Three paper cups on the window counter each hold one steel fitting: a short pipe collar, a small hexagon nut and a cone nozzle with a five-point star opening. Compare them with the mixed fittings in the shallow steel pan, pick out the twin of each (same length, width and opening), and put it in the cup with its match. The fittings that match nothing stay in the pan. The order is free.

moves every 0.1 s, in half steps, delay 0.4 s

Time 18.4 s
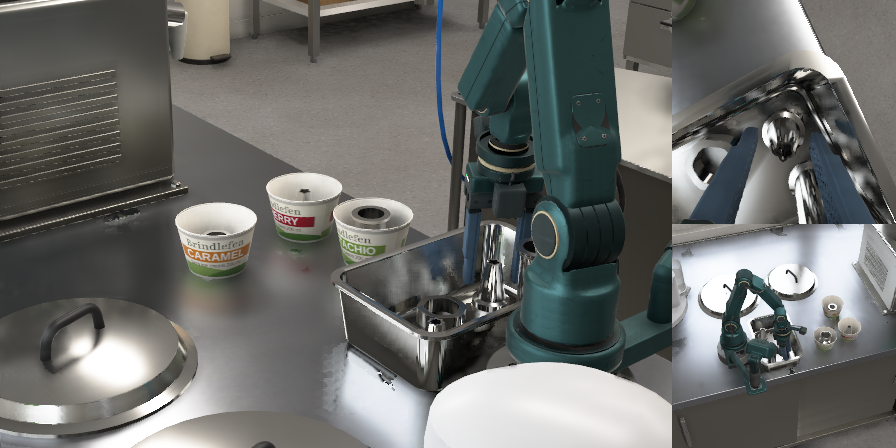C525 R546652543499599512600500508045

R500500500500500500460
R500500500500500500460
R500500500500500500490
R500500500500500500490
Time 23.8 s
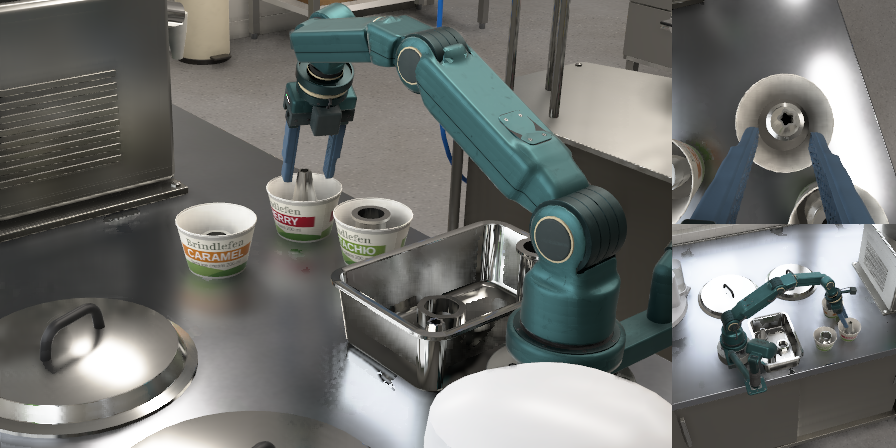C525 R491636589488591539596500529044

R509476470
hold
hold
R500500500500500500500
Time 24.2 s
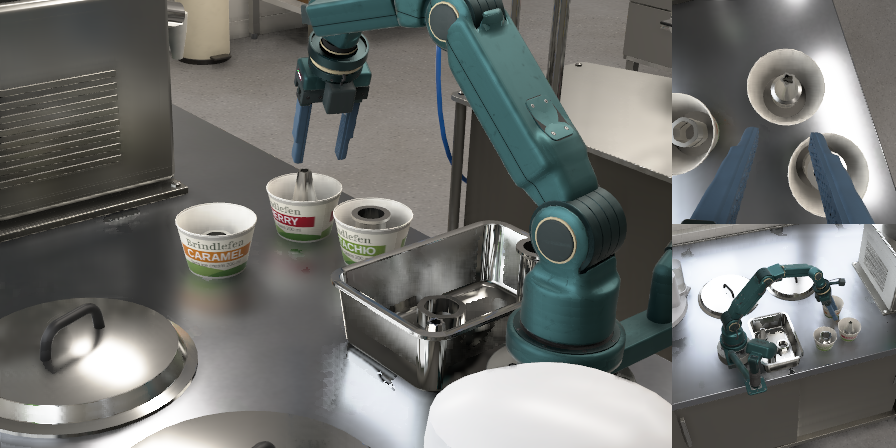C525 R495625577488591539596500529044

R500500500
hold
hold
hold
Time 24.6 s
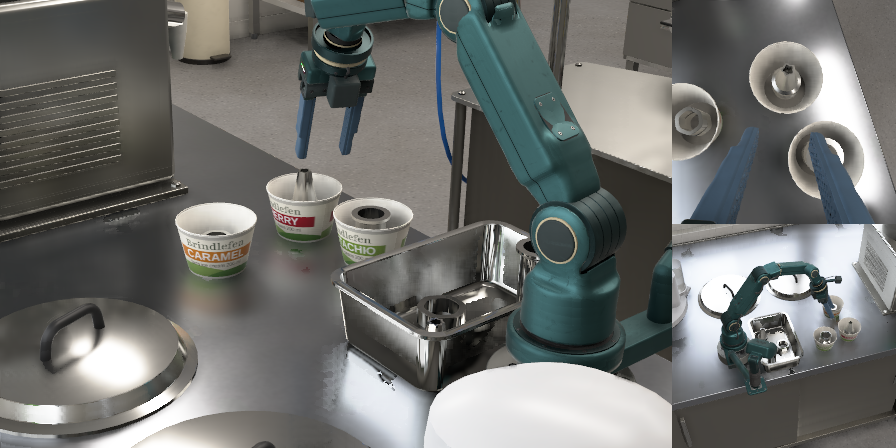C525 R495623574488591539596500529044

hold
hold
hold
hold
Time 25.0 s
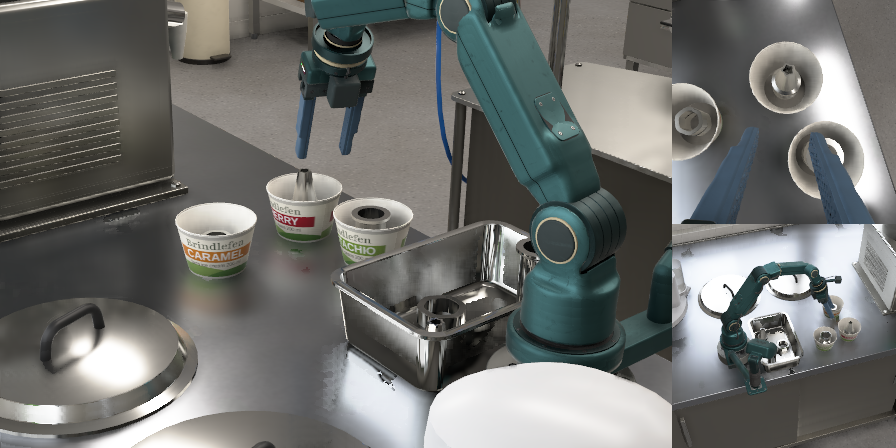C525 R495623574488591539596500529044

hold
hold
hold
hold
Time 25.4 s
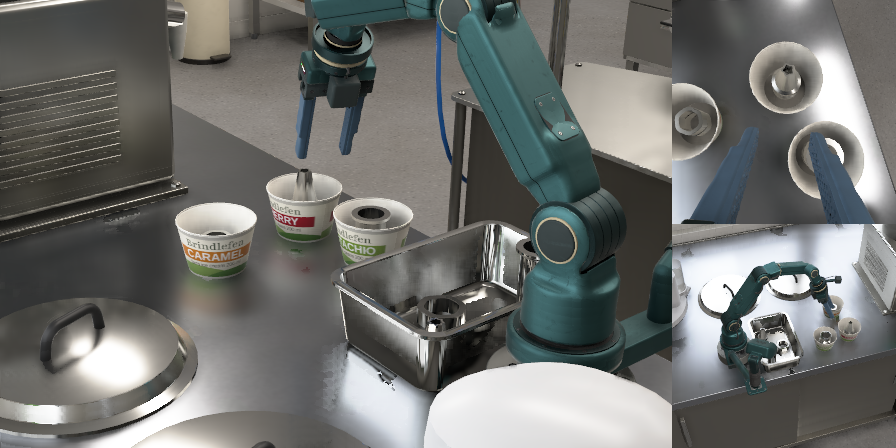C525 R495623574488591539596500529044

done
